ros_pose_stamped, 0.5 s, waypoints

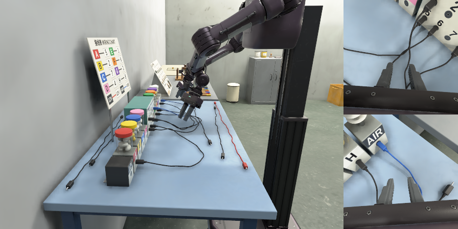R 457 -433 79, 41 -36 -84, -66 -75 -1, 28. L 422 39 81, 44 32 -84, 64 -77 4, 32. Base. Camera 407 1150 462, 6 -95 -31, -100 -6 0
right_pose: {position: {x: 0.4570, y: -0.4333, z: 0.0792}, orientation: {x: 0.895, y: -0.342, z: 0.269, w: 0.099}}
right_gripper: {position: 0.0279}
left_pose: {position: {x: 0.4216, y: 0.0386, z: 0.0810}, orientation: {x: -0.901, y: -0.332, z: -0.271, w: 0.075}}
left_gripper: {position: 0.0319}
base: {forward: 0.0000, left: 0.0000, turn_left: 0.000}

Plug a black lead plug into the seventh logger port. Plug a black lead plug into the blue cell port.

right_pose: {position: {x: 0.3852, y: -0.4601, z: 0.0777}, orientation: {x: 0.765, y: -0.578, z: 0.228, w: 0.169}}
left_pose: {position: {x: 0.3249, y: 0.1045, z: 0.0802}, orientation: {x: -0.772, y: -0.567, z: -0.248, w: 0.144}}
base: {forward: -0.0001, left: 0.0000, turn_left: 0.000}
